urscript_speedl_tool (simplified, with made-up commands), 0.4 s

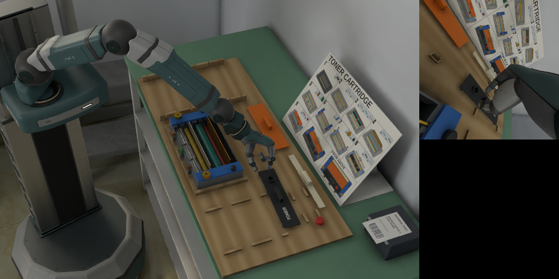R 160 1303 1183, 9 92 -38, 98 -2 20, 14, tips 15 26 124, 15 67 126, 7 44 74. Base. Camera 1386, 0 71 71, 100 0 0

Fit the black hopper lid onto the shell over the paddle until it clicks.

speedl(in_tool([-0.137, 0.072, 0.072, 0.00, -0.25, -0.13]), a=5)
rq_move(217)
set_thumb([0.000, 0.000, 0.000])
set_index([0.000, 0.000, 0.000])
set_middle([0.000, 0.000, 0.000])
set_base([0.000, 0.000, 0.000])
